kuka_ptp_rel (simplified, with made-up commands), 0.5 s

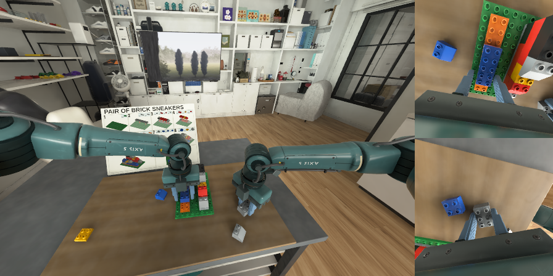R joints 92 51 -103 120 -94 80 134, 384 -188 26, 0 0 -100, -90 -43 0, 32. L joints 103 14 -114 92 -77 69 72, 448 18 39, 0 0 -100, -3 -100 0, 44. Torso joints 310. Base. Camera 119 -14 462, 85 -13 -50, -15 -99 0

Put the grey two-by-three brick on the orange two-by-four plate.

R: PTP_REL {A1 -0.01, A2 -0.05, A3 -0.02, A4 0.10, A5 -0.06, A6 0.01, A7 0.15}
R: GRIP(1.1)
L: PTP_REL {A1 1.08, A2 0.32, A3 0.77, A4 0.25, A5 0.95, A6 1.07, A7 -0.22}
